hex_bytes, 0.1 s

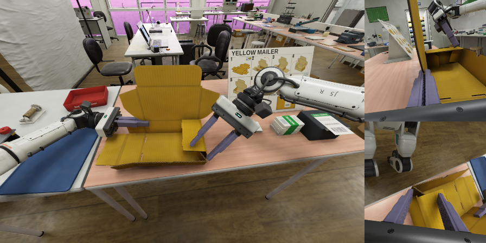R 63 355 240, -60 76 -27, -78 -46 43, 58. L -146 374 380, 100 9 3, 3 -2 -100, 3. Base. Head 0 44. Camera 1239, 0 70 72, 100 0 0

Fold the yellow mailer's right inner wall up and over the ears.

7FF80180680080080075A7FF8007F6800800800FFF800800800800800
